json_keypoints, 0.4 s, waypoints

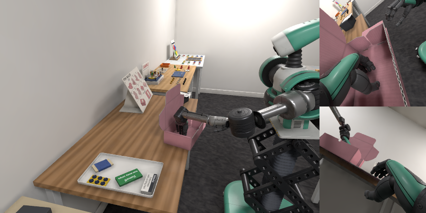R 361 -171 758, 88 25 -41, 40 9 91, 51, tips 14 14 124, 21 80 126, 3 80 126, -12 81 122, -28 83 109. L 541 57 797, -5 0 -100, -7 100 1, 36, tips 15 -21 124, 20 -71 125, 4 -74 124, -12 -75 122, -28 -78 109. Base. Camera 447 1092 1437, 21 -89 -40, -97 -24 1
{"right": {"points": [255.4, -201.1, 807.1, 346.8, -174.7, 725.8, 375.0, -168.1, 790.9], "thumb": [14.5, 13.8, 124.4], "index": [20.8, 79.9, 125.6], "middle": [3.5, 80.0, 125.6], "ring": [-12.4, 80.7, 121.7], "little": [-27.7, 82.8, 109.2]}, "left": {"points": [547.0, 56.8, 916.6, 538.5, 85.1, 796.9, 542.6, 28.8, 796.6], "thumb": [14.5, -21.1, 123.9], "index": [20.4, -71.2, 124.8], "middle": [3.7, -74.0, 124.0], "ring": [-12.4, -75.3, 121.5], "little": [-27.7, -78.0, 109.1]}, "base": [0.0, 0.0, 0.000]}

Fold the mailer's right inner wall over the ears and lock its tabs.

{"right": {"points": [292.8, -222.8, 781.7, 383.6, -196.4, 699.6, 412.3, -189.7, 764.5], "thumb": [14.6, 13.5, 124.4], "index": [20.7, 80.1, 125.7], "middle": [3.5, 80.2, 125.6], "ring": [-12.3, 80.9, 121.7], "little": [-27.6, 83.0, 109.2]}, "left": {"points": [545.6, 59.8, 896.1, 534.6, 90.7, 776.8, 538.9, 30.8, 776.0], "thumb": [15.5, -20.3, 124.5], "index": [20.5, -74.1, 125.4], "middle": [3.7, -74.3, 125.1], "ring": [-12.4, -74.9, 121.4], "little": [-27.7, -77.9, 109.1]}, "base": [0.1, 0.0, 0.000]}
